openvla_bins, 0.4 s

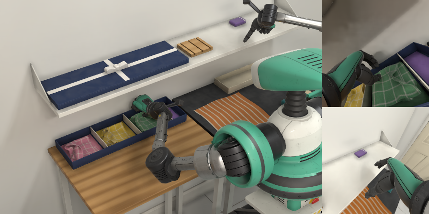R 371 -303 1992, -35 52 78, 54 -56 62, 94, tips 15 -8 124, 24 101 126, 7 101 126, -10 40 66, -22 39 60. L -81 16 2103, -27 45 85, 49 83 -29, 23, tips 15 -27 124, 24 -65 125, 6 -65 125, -10 -41 65, -21 -39 59. Base. Camera 2119, 0 -80 -60

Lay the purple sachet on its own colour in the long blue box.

121 85 179 132 152 157 248 128 128 128 128 128 128 128 128 128 128 128 128 128 128 128 162 147 63 103 162 122 94 128 130 128 128 126 128 128 126 128 128 128 128 128 128 128 128 128 128
